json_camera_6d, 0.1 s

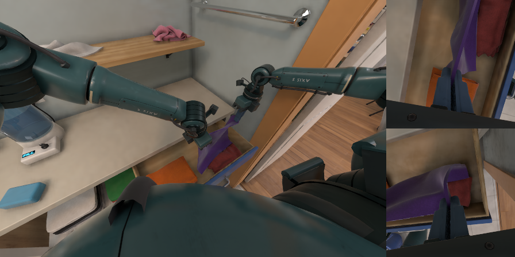R 205 -47 595, -16 66 74, 82 -33 47, 3. L 22 47 513, 11 38 92, 55 75 -37, 3. Base. Head -20 49. Camera 1398, 0 -66 -75
{"right": {"position": [0.205, -0.047, 0.595], "rotation": [-0.550, -0.680, 0.484, 0.819, -0.326, 0.472], "gripper": 0.003}, "left": {"position": [0.022, 0.047, 0.513], "rotation": [0.829, -0.545, 0.129, 0.550, 0.749, -0.370], "gripper": 0.003}, "base": [0.000, 0.000, 0.000], "head": [-0.350, 0.849]}

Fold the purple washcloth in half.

{"right": {"position": [0.192, -0.056, 0.611], "rotation": [-0.549, -0.682, 0.484, 0.820, -0.326, 0.470], "gripper": 0.002}, "left": {"position": [0.009, 0.038, 0.530], "rotation": [0.829, -0.544, 0.128, 0.549, 0.750, -0.369], "gripper": 0.000}, "base": [0.000, 0.000, 0.000], "head": [-0.350, 0.848]}
